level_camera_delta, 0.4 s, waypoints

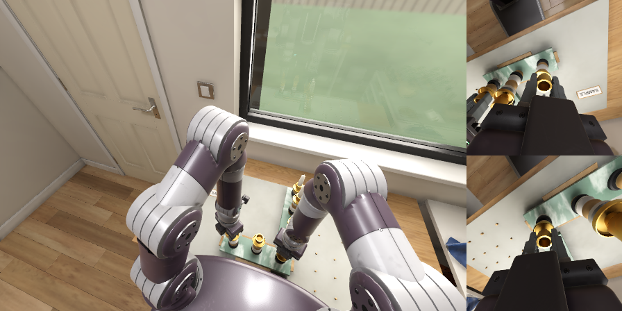R 190 770 215, 0 100 0, -79 0 61, 29. L -15 721 268, -1 100 0, -64 0 77, 29. Base. Camera 905, 0 74 68, 100 0 0

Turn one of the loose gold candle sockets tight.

R500501501500501500472 L500501497500500500471 B501500500
